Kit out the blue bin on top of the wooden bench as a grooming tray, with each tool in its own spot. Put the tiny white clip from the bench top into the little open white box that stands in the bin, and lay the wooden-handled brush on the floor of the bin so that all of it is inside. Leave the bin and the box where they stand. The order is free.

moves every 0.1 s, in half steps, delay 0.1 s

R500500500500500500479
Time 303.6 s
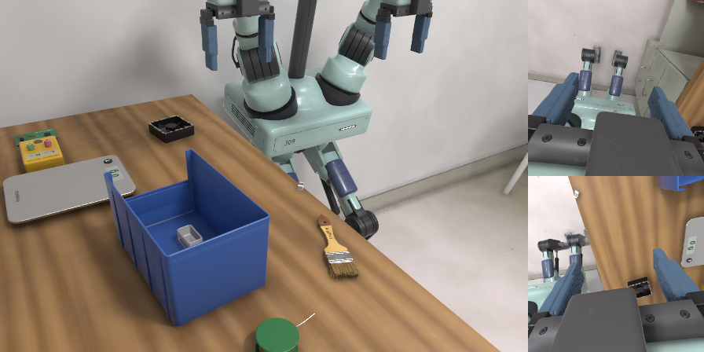C530 R488557450500600500413500451094e481513523 L570564492500600500413500451094e589514564

R509510498500506500500
R523524493500514500476
R539542487500526500500
R551556482500534500479
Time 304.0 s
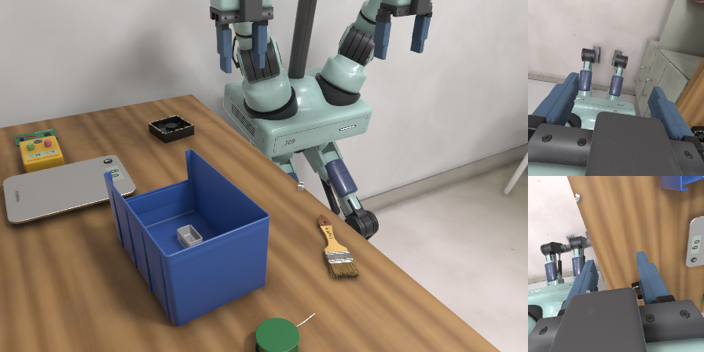C530 R490560449500600500410500456053e481513523 L570564492500600500413500451094e589514564

R558566478500540500500
R561570478500540500500
R561572478500542500500
R562576480499542498500
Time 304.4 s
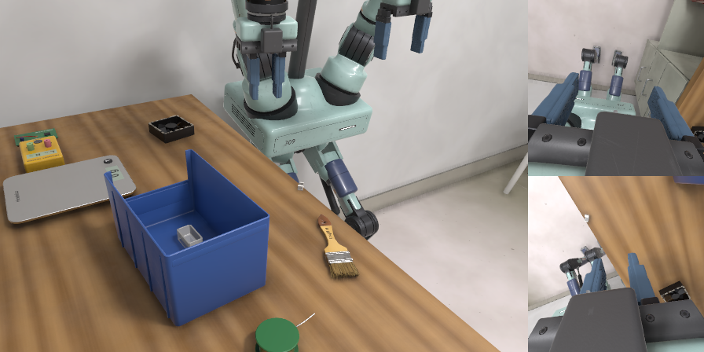C530 R502574445500600500401500484032e483516517 L570564492500600500413500451094e589514564

R562584480499542498500
R559592480500540500500
R552600481500536500500
R543604486500530500500
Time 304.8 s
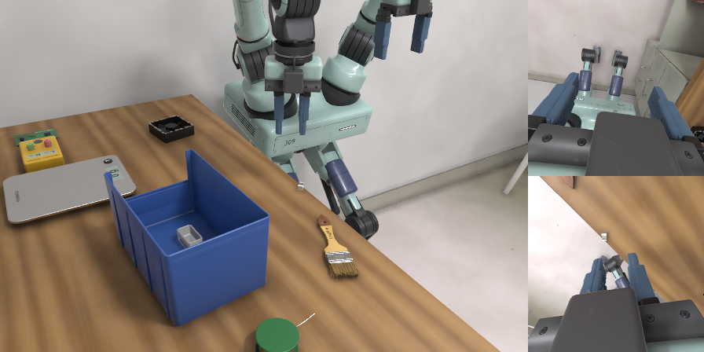C530 R513591441500600500400500510032e487520510 L570564492500600500413500451094e589514564

R529596491499520498500
R517578495499510498500
R506550498
hold
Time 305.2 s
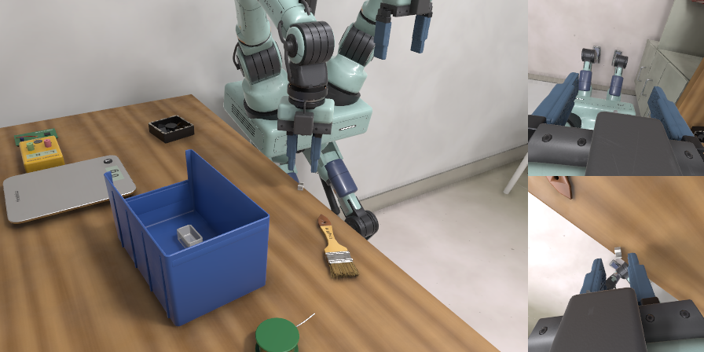C530 R518606440500600500402500519032e489523505 L570564492500600500413500451094e589514564

R500506500
hold
R500500500
R498504501500502500500
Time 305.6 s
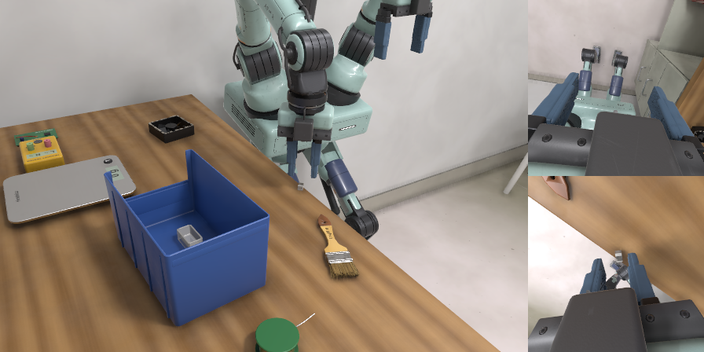C530 R518607440500600500402500519032e489523505 L570564492500600500413500451094e589514564

R496516501500506500500
R494530502500508500500
R497536503500506500500
R498532501500504500500
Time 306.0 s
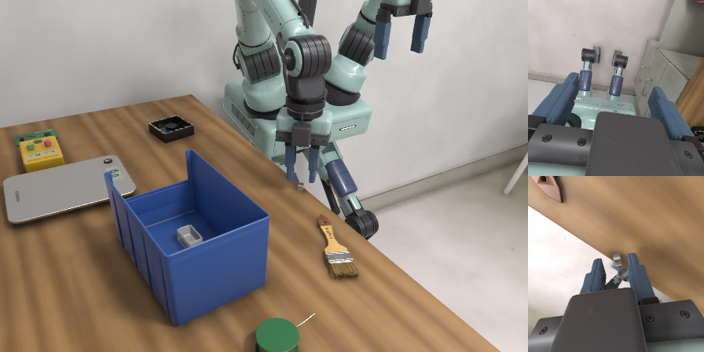C530 R517612440500600500403500523032e489524504 L570564492500600500413500451094e589514564

R498524501
R498518501
R500512500
hold
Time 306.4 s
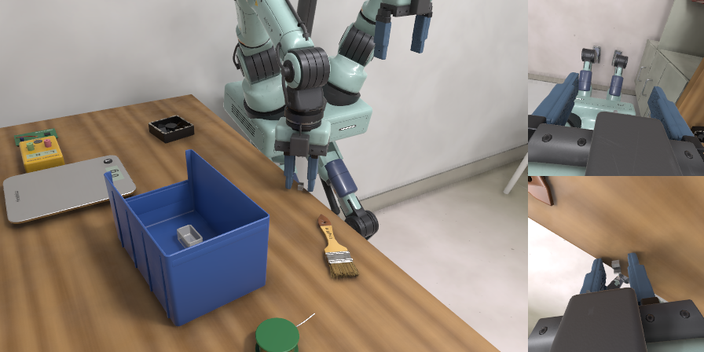C530 R517615441500600500403500523032e489525503 L570564492500600500413500451094e589514564

hold
R500498500500500500476
hold
hold
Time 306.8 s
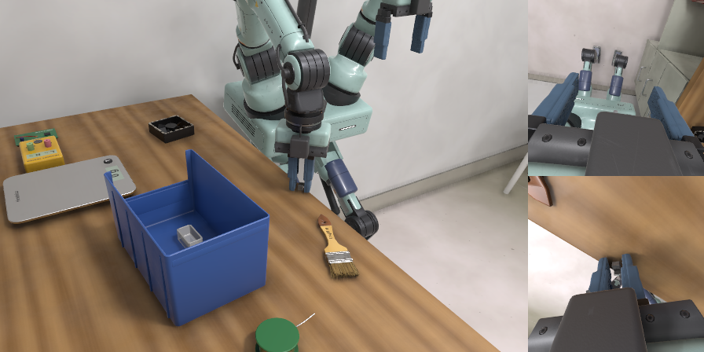C530 R517615441500600500403500523009e489525503 L570564492500600500413500451094e589514564

R500500500
hold
hold
R496474498500498500500
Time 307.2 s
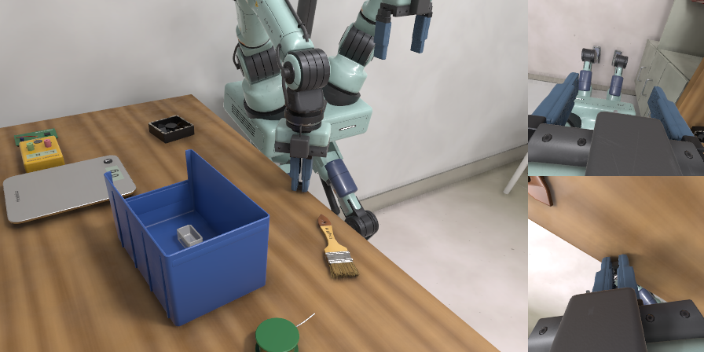C530 R517615441500600500403500523009e489525503 L570564492500600500413500451094e589514564

R489446494499496498500
R474416483495490497500
R455408473490482495500
R437408462489476494500
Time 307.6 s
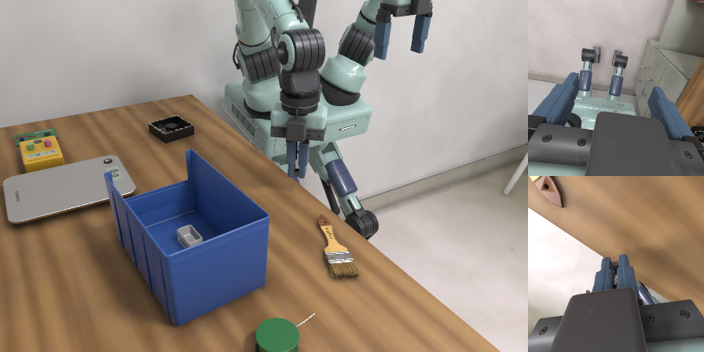C530 R514605439502600498402502519009e488523506 L570564492500600500413500451094e589514564

R427414453488470492500
R420424448485468492500
R414432445482466492500
R411440445479464492500
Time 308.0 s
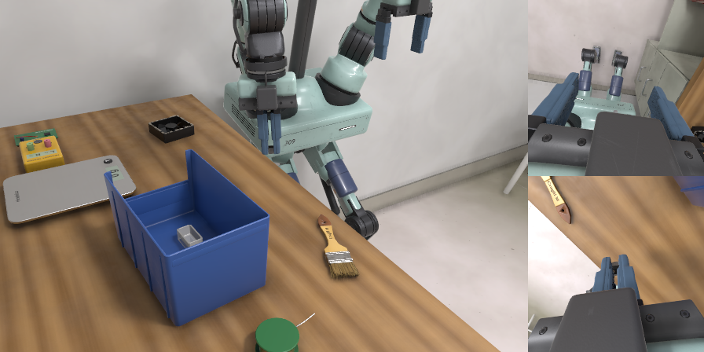C530 R500589430508599490400508500009e484521509 L570564492500600500413500451094e589514564

R410446443478464493500
R410456440478464496500
R412464442478464496500
R416476444478464496500
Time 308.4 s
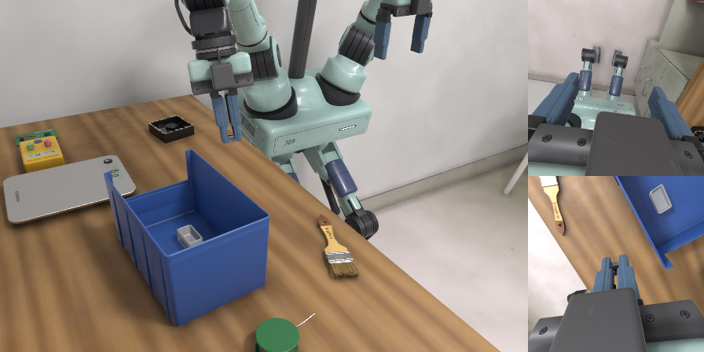C530 R483579419516596479404511476009e480524507 L570564492500600500413500451094e589514564

R421490444476464497500
R435512448479466497500
R448534450482468497500
R469562453486474496500
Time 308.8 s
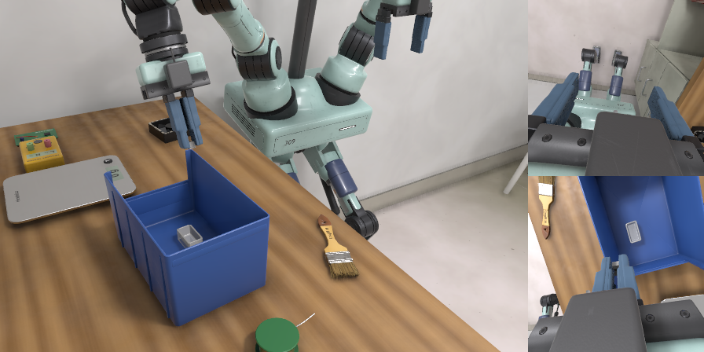C530 R468579408525592470413508451009e473536497 L570564492500600500413500451094e589514564

R484580458489478496500
R497580473493486498500
R500566484
R500538494500498500500
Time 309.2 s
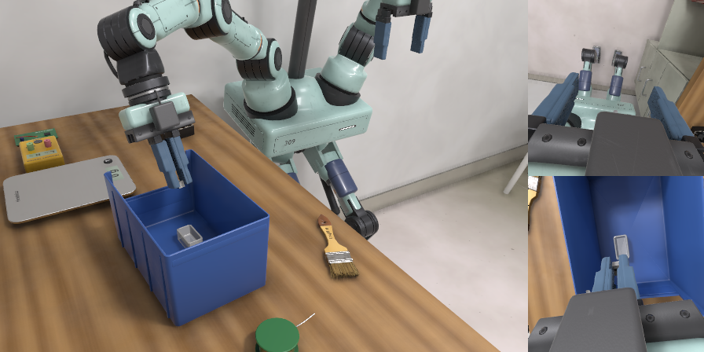C530 R466593402530590469419507441009e470544492 L570564492500600500413500451094e589514564

R502518499
R500504500500500500500
hold
hold
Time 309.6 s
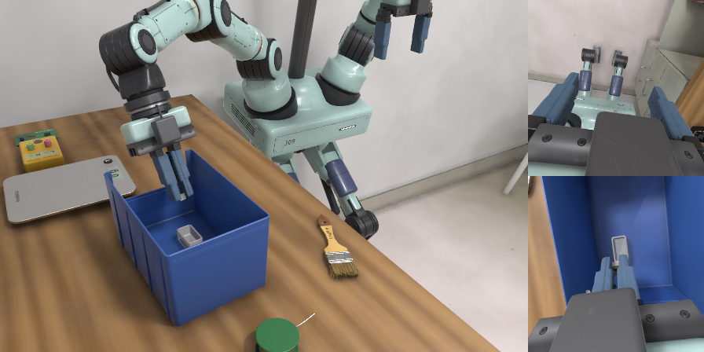C530 R467596401530590469419507441009e469545492 L570564492500600500413500451094e589514564

hold
R505522490
R508544482500502503500
R513558478
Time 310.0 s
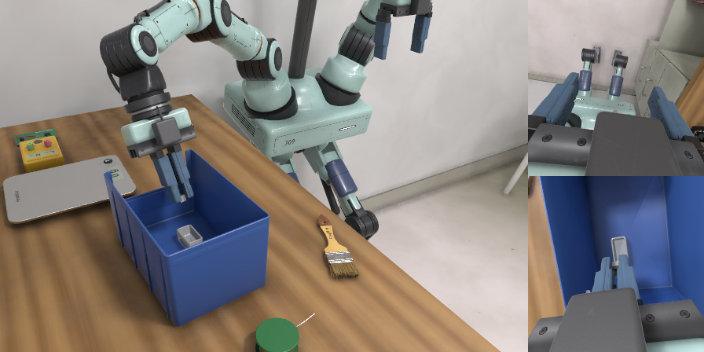C530 R467599400530590469419506441009e470547490 L570564492500600500413500451094e589514564

R513552478
R510540484
R506528489
R503514495
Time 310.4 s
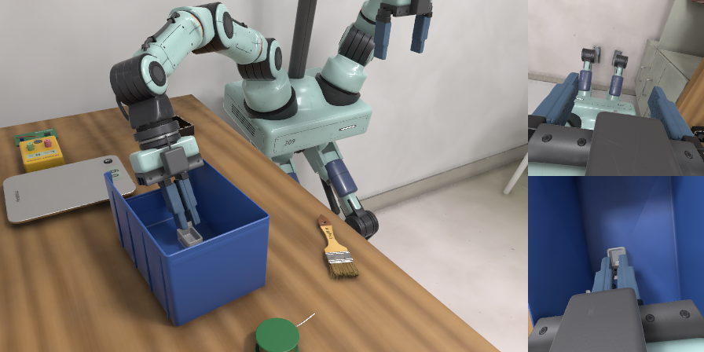C530 R469607397529590469419506442009e471550488 L570564492500600500413500451094e589514564

R502506499500500500508
hold
hold
hold
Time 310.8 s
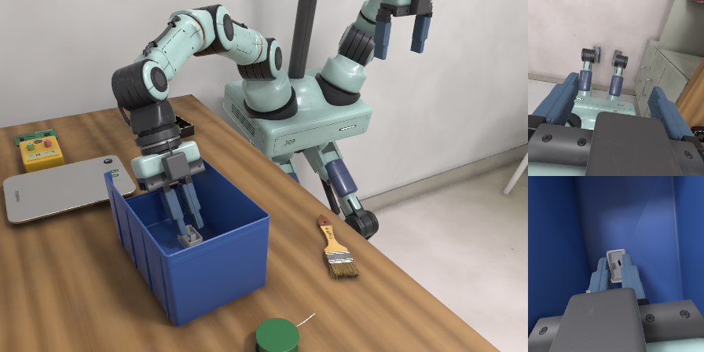C530 R469608397529590469419506442017e471551488 L570564492500600500413500451094e589514564

hold
hold
R500474500
R500444503498502501500
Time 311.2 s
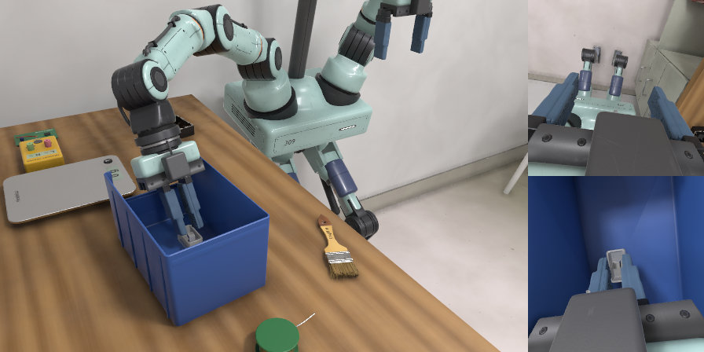C530 R469607397529590469419506442017e471551488 L570564492500600500413500451094e589514564

R501410504494506502500
R504394507491510502500
R511390501490514504500
R523398493490518504500
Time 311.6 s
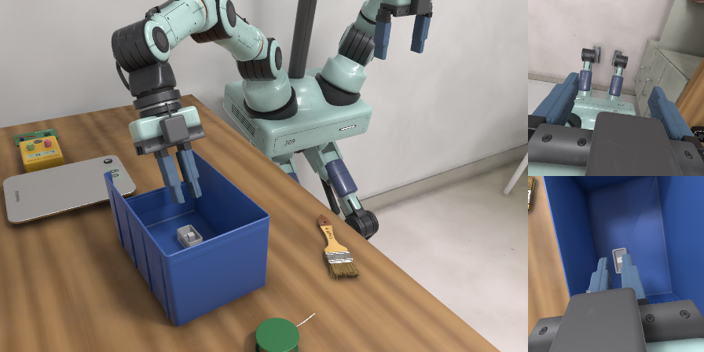C530 R470591397526589464416502445017e472545490 L570564492500600500413500451094e589514564

R543420486491522502500
R562444486493522501508
R586472488494522500500
R604490491494522500515
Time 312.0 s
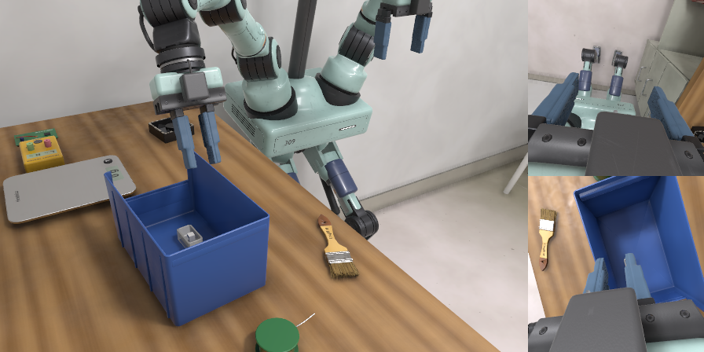C530 R481577395519587455409498459025e479536495 L570564492500600500413500451094e589514564

R615508495496522498500
R616518496496522498516
R614530496496522498500
R612540497496520498507
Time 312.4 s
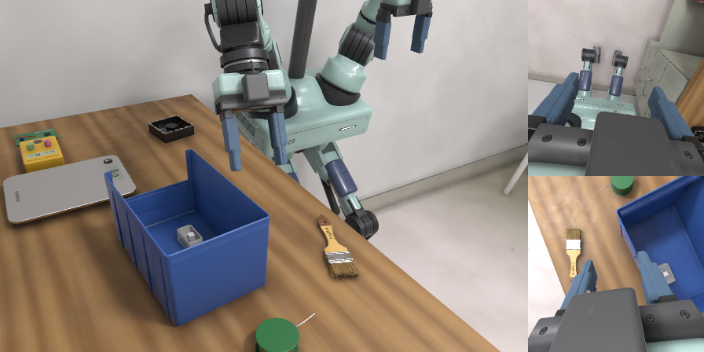C530 R500579394513586451404498471057e486531498 L570564492500600500413500451094e589514564

R605552498497518497500
R599562498497516497500
R585574497497514497500
R571580499497512497500
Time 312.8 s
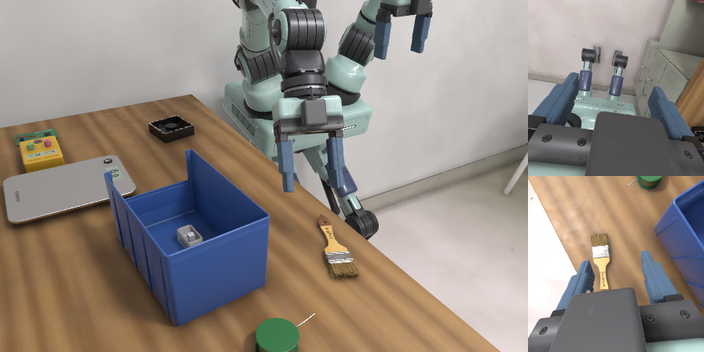C530 R519589394509585448402499482064e495530497 L570564492500600500413500451094e589514564

R544576501499508498500
R523562501
R507538499
R502516499
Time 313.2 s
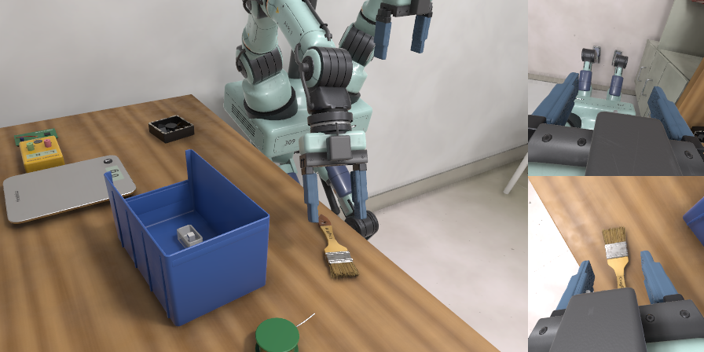C530 R527603394507584447401500487064e501534494 L570564492500600500413500451094e589514564

hold
hold
R501516486508502501500
R503536473514502501500
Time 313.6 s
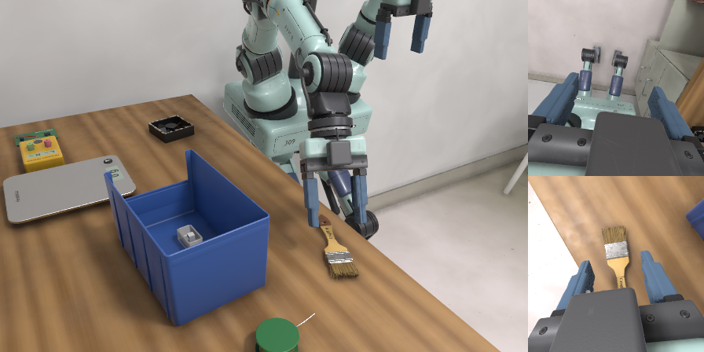C530 R527604393507585448401500487064e502535493 L570564492500600500413500451094e589514564

R505552466515502502500
R503552470510500502500
R501540477
R502528485
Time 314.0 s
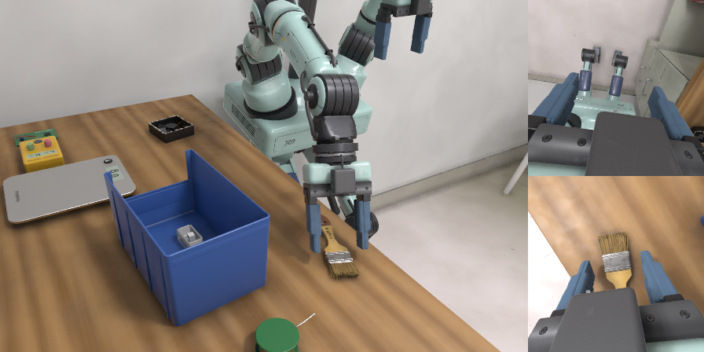C530 R528613388505589455401500488064e505547486 L570564492500600500413500451094e589514564

R501514492
hold
hold
R500500500502500499468
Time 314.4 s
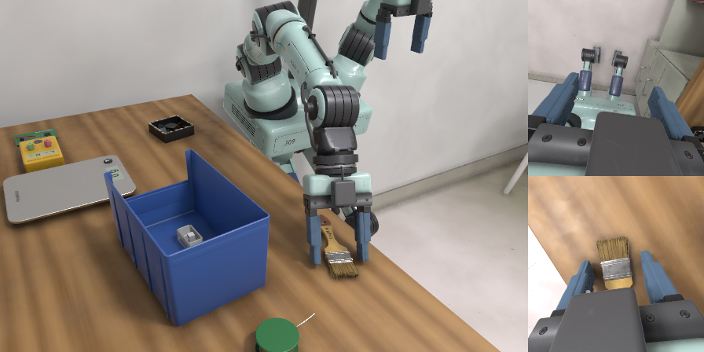C530 R528615387505589454401500487064e506549485 L570564492500600500413500451094e589514564

hold
R500500500500500500500
hold
hold
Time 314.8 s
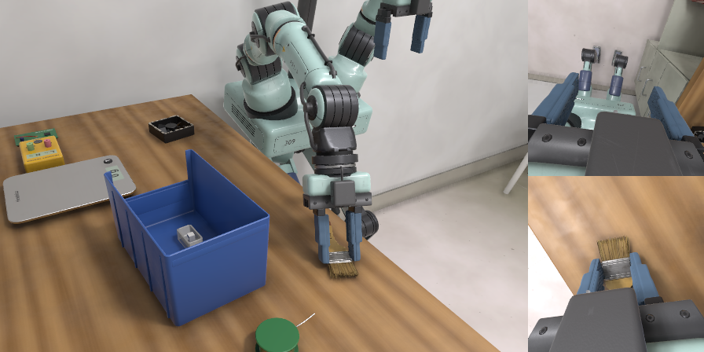C530 R528615387506589455401500487037e505550484 L570564492500600500413500451094e589514564

R500500500500500500494
hold
hold
R497470500
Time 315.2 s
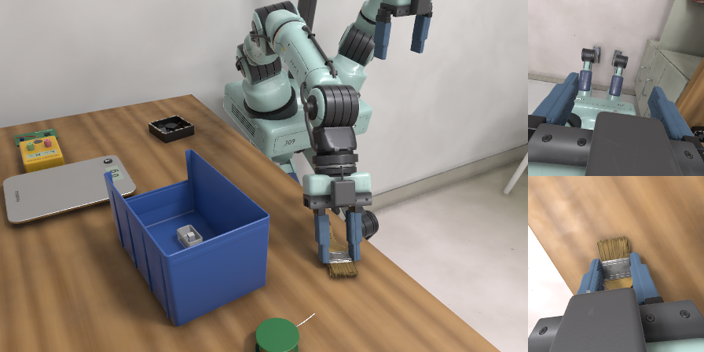C530 R528615387506589455401500487037e505549485 L570564492500600500413500451094e589514564

R490440498498496501500
R476406494497492503500
R458394494495486507500
R441388493494482508500
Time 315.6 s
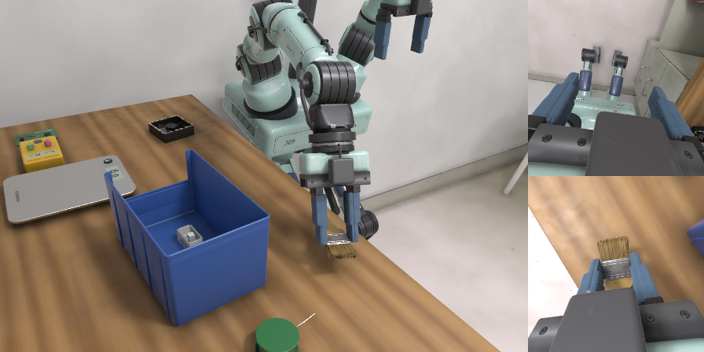C530 R525603386506588454401499484037e504547486 L570564492500600500413500451094e589514564

R427392495492480509500
R414402499489480509500
R405414501489480509500
R395428502488482511500
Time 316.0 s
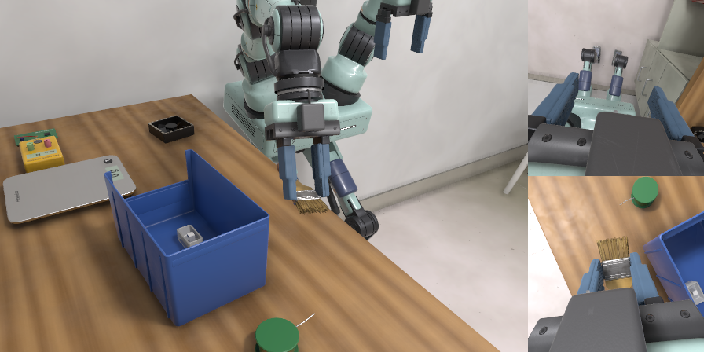C530 R509581385507586449405491470037e495540489 L570564492500600500413500451094e589514564

R387442501488484511500
R377462496488486511500
R374482491488490508500
R376510484488494505500
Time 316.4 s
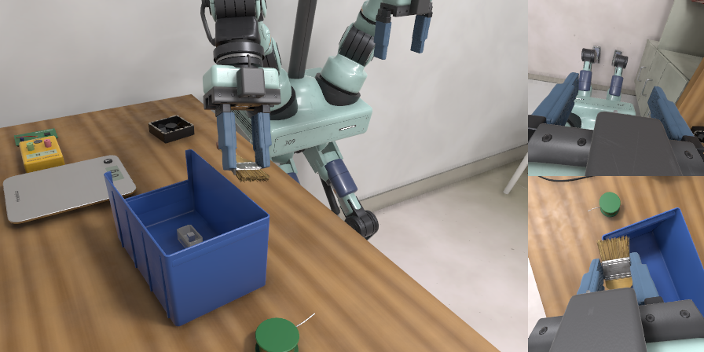C530 R486573385507582443409482463037e485538492 L570564492500600500413500451094e589514564

R388530479487498503500
R409540479489500502500
R433536482490502501500
R464524489
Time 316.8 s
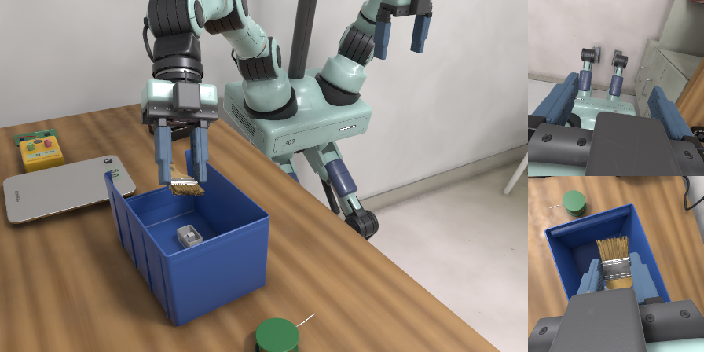C530 R468579381507578437410478463037e477542491 L570564492500600500413500451094e589514564

R485510495
hold
hold
hold
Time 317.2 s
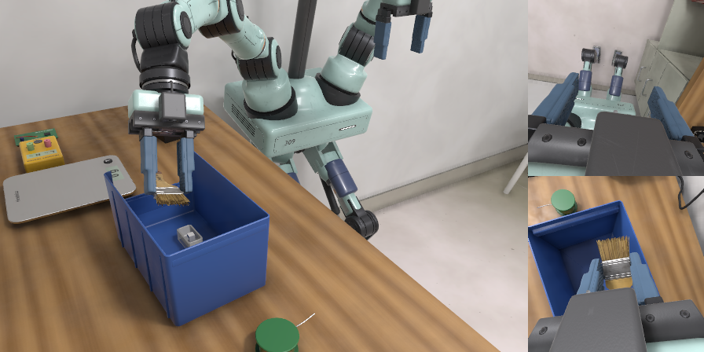C530 R466580380506577437409478464037e476543491 L570564492500600500413500451094e589514564

R503524500504500502500
R503550500507498505500
R504580499511498506500
R502592499512498505500
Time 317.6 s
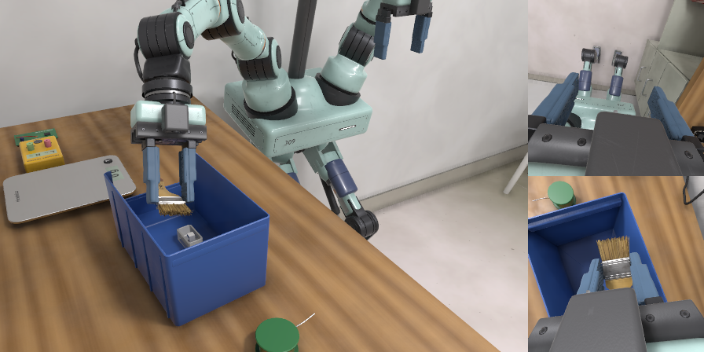C530 R467586380505579439410477463037e476544490 L570564492500600500413500451094e589514564

R503590500512500505500
R501580502512500505500
R501566502510500505500
R500556500508500503500
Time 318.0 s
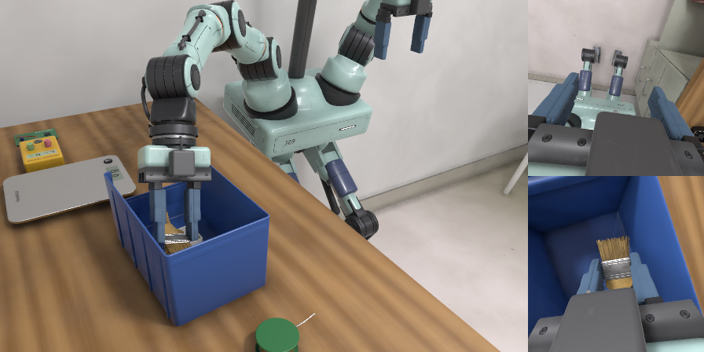C530 R467602380503584446411477461037e477549487 L570564492500600500413500451094e589514564

R500548500505500503500
R500540500505502503500
R500526500
hold
